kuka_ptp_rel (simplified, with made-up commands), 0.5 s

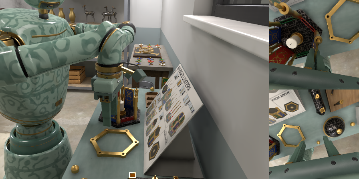R joints 112 59 -84 99 138 -125 82, 539 -333 222, 1 0 -100, 3 -100 0, 52. L joints 113 9 -102 106 121 -93 102, 432 -20 114, 0 0 -100, -36 -93 0, 4. Torso joints 184. Base. Camera 709 -824 516, -19 91 -38, 98 22 3

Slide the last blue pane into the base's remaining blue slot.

L: PTP_REL {A1 -1.47, A2 -0.09, A3 -0.82, A4 -0.20, A5 -2.00, A6 0.84, A7 -0.16}
L: GRIP(0.4)
